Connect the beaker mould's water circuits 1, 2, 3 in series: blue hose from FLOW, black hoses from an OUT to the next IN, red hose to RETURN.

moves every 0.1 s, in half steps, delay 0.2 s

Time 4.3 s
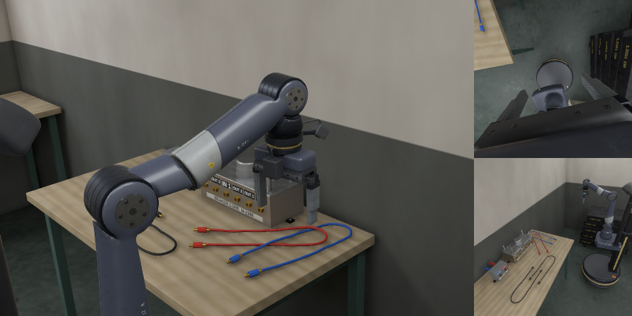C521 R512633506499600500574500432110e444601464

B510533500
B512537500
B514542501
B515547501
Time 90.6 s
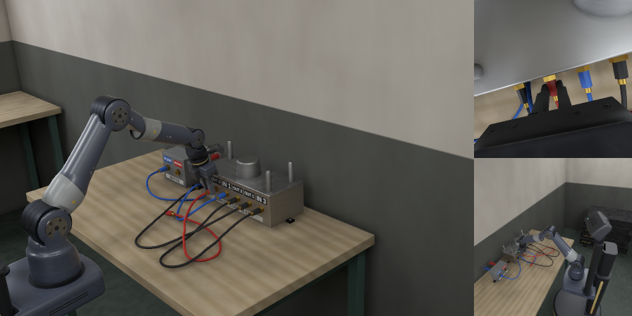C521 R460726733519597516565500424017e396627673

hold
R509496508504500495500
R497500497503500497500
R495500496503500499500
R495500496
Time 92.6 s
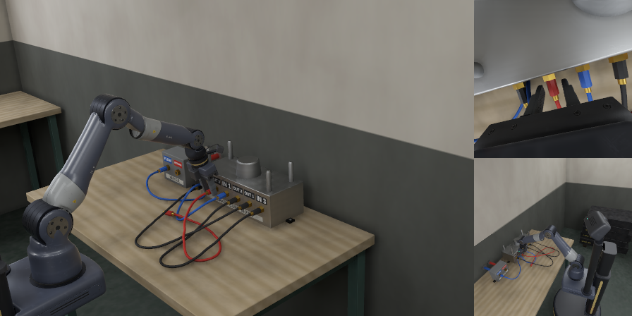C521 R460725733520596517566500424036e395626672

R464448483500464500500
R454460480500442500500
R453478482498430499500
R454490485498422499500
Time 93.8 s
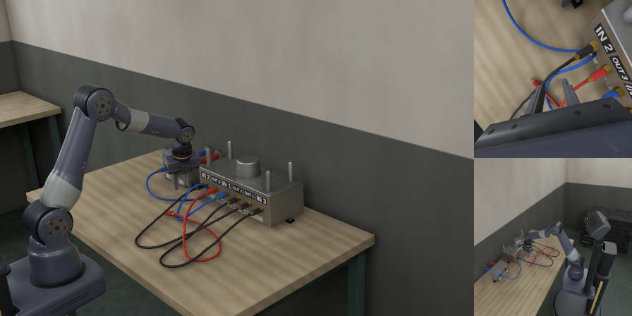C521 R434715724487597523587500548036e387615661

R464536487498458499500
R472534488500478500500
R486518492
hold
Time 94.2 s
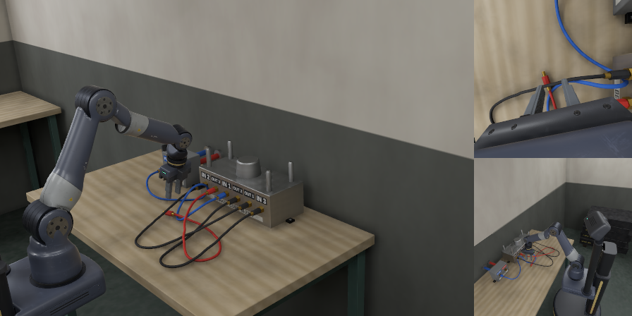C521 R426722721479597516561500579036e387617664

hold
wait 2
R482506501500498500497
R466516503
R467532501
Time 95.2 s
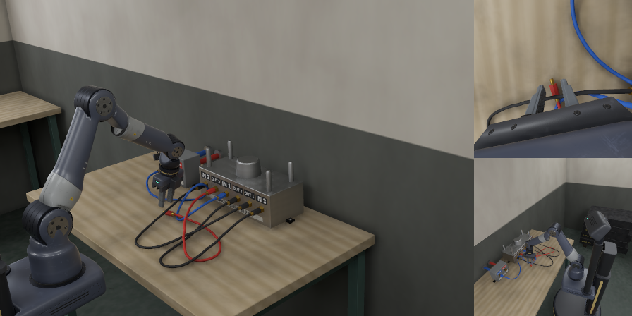C521 R419730721479597515559500581033e387618666

hold
hold
hold
R501512498
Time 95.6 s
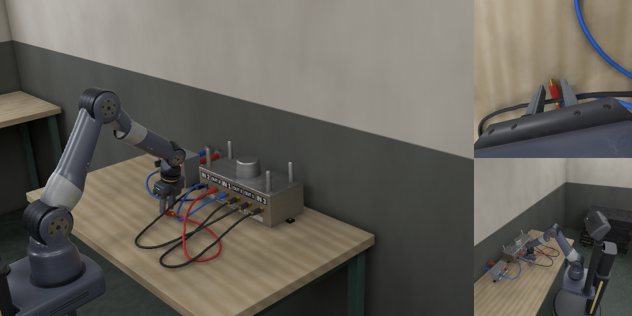C521 R420734720479597515559500581033e389619667

R502522494
R509516489
R514504487
R510500491
hold
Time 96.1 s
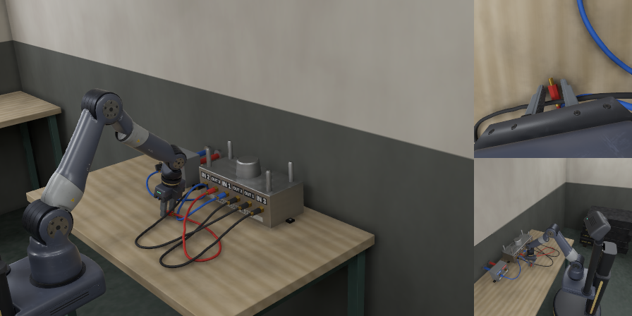C521 R422738719479597515559500581033e391621668

R501498498
hold
R501498498501500498467
hold
hold
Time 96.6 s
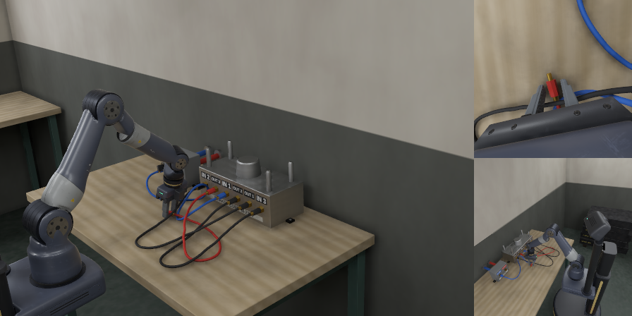C521 R423738718479597515559500581033e391621668

hold
hold
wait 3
R497476501
R498450506500504500500
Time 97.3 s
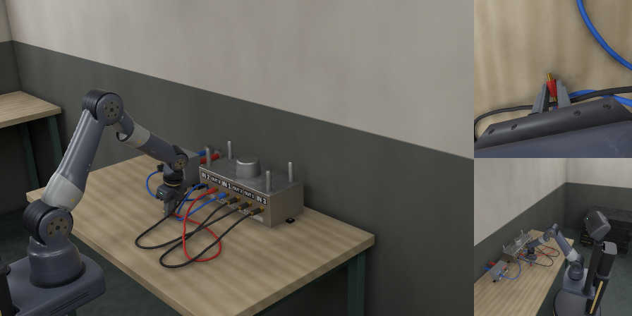C521 R423738718480597515559500581017e391621668

R495426517500522500500
R489414530499542502500
R484428543502558501500
R481450555502568501500
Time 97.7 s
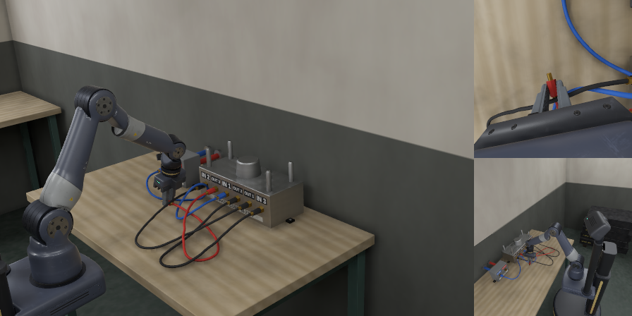C521 R422726721481597517568500573017e387617665

R477470564500572500500
R474482567500572500500
R472492571502574501500
R472496571502574501500
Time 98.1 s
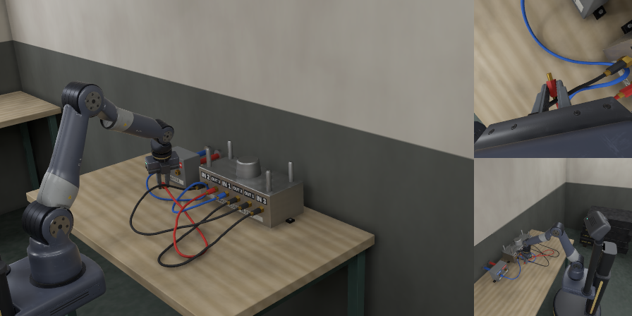C521 R417716736494597525597499524017e377613665

R473498569499574502500
R473500569499574502500
R475500570502574501500
R479504569502572501500
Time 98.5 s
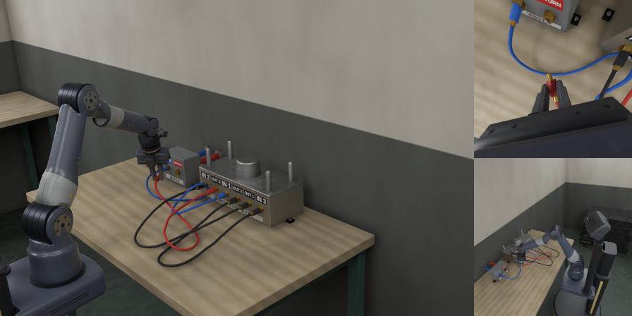C521 R411716750507597524597499476017e374615670

R492516575502566501500
R507528577502556501500
R518532560502536501500
R523528538
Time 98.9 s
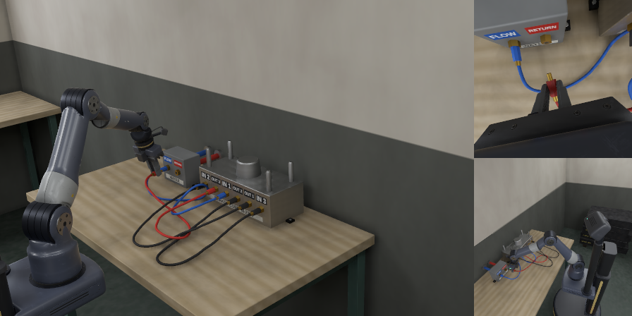C521 R409720769519597518570499429017e371625687

R515514515
hold
hold
R501498498
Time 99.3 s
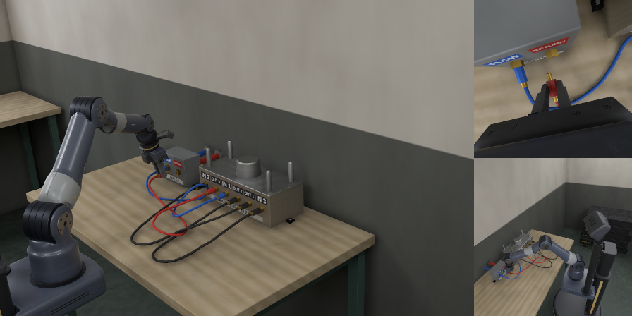C521 R412724774520597517566500425017e373631692

R504498500500502500500
R518498499503502497500
R530500500506502492500
R529500499
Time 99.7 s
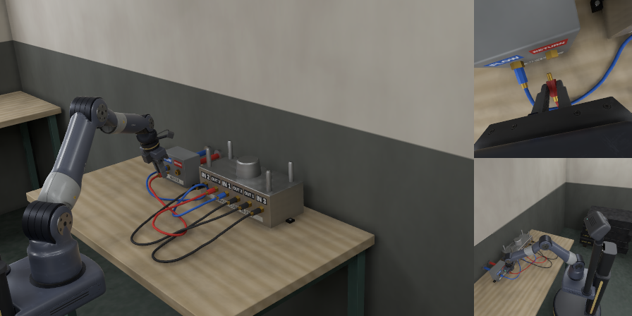C521 R413724774520596517566500425017e374631692

R521500502
R517502505502500501500
R515506506
R512502507
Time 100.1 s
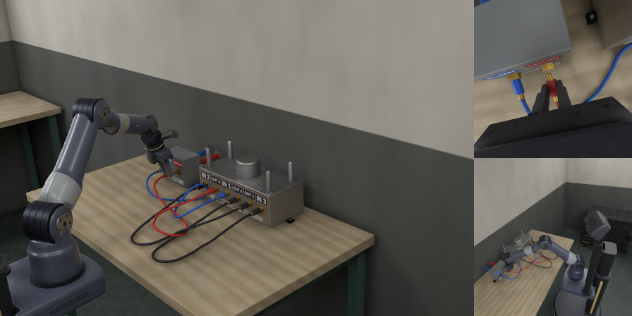C521 R418725775524595519566499425017e375632692

R510498507
hold
hold
hold
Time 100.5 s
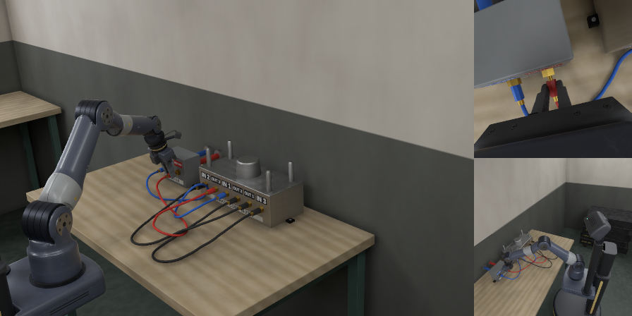C521 R420725776523595519566500425017e377634694

R511496509503502497500
R522496516504502495500
R524494519505500493500
R529494523508500492500
R524492519
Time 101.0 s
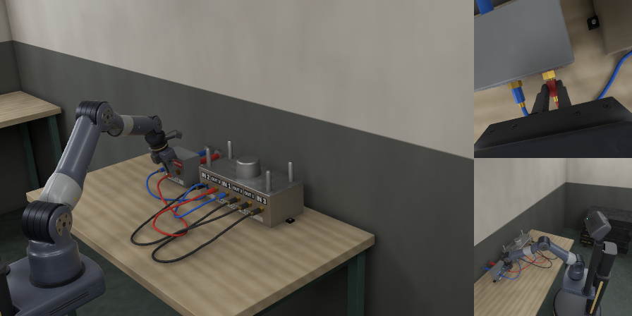C521 R422725777524595519565499424017e378636695

hold
hold
R509496508505500498500
R497498497503500499500
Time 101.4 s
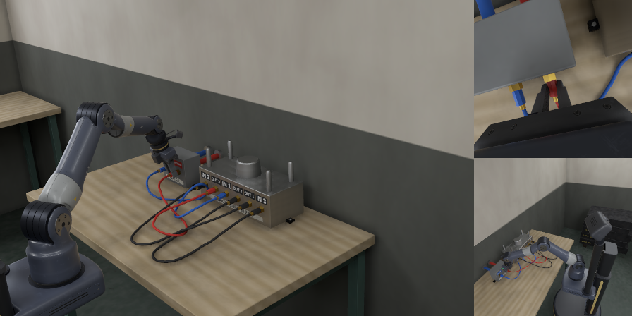C521 R422725778524595519565499424017e378637695

R495498496
hold
R498498495500500500500
hold
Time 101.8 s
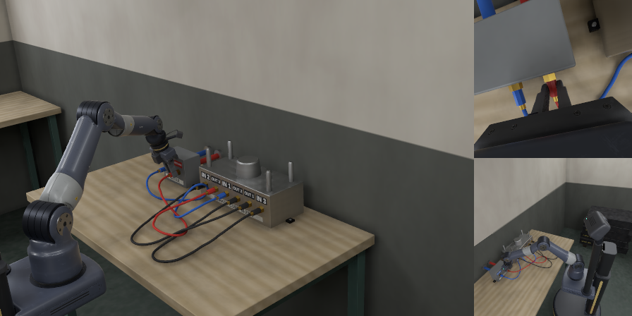C521 R422726778524595520565499424017e378635694

hold
R499496497
hold
hold
hold
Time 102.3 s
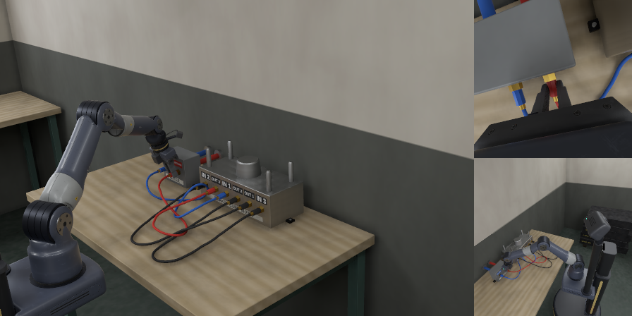C521 R422726778524595520566499424017e378635694

R497498497500500500519
hold
hold
hold
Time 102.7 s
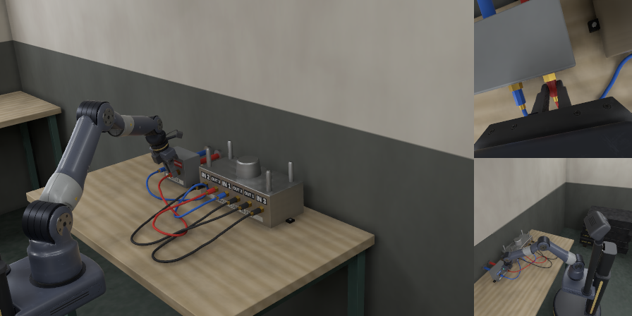C521 R422726778524595520566499425026e377635694

R501496498
R496478494
R487454486499500502500
R466438468498500504500
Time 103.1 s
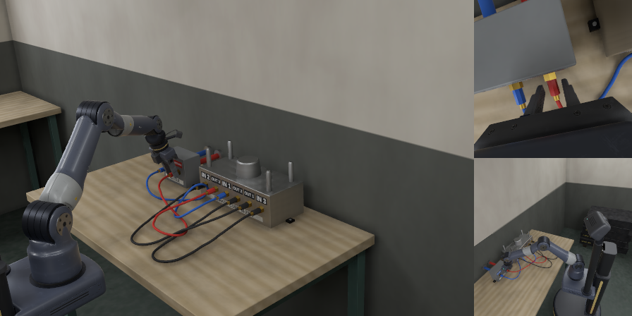C521 R421724777524595520566499424036e377634694

R443434450498500506500
R425442436498500506500
R420456427496500505500
R431472436
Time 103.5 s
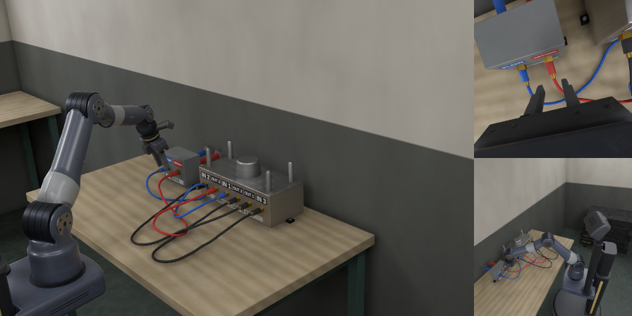C521 R412712770521596519566500425036e373626687

R450480453
R472490475
R489496489
hold
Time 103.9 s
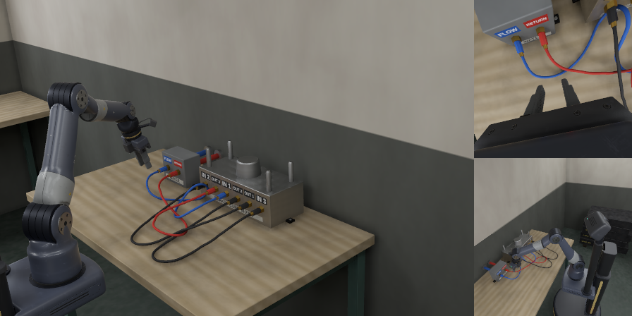C521 R399706758520596517566500425036e364614674

R501498498499500502500
hold
hold
hold
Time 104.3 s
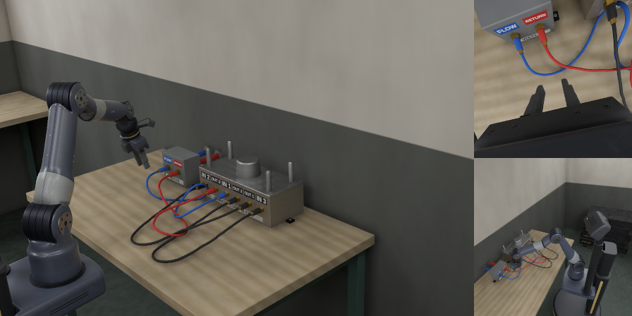C521 R399706758519597517566500425036e364614674

hold
hold
hold
hold
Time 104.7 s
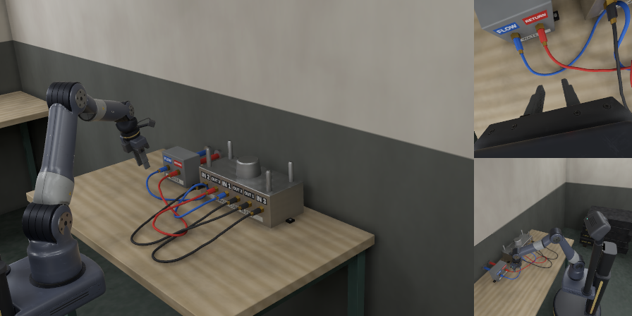C521 R399706758519597517566500425036e364614674

hold
hold
hold
hold
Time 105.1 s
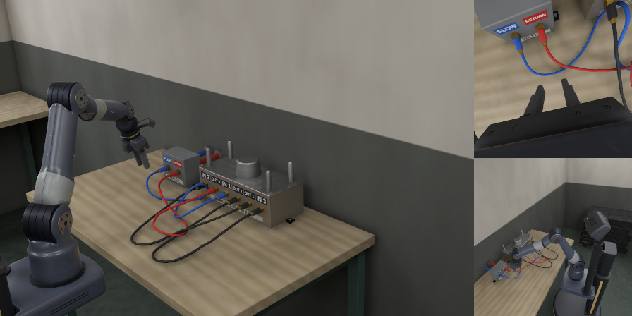C521 R399706758519597517566500425036e364614674

done
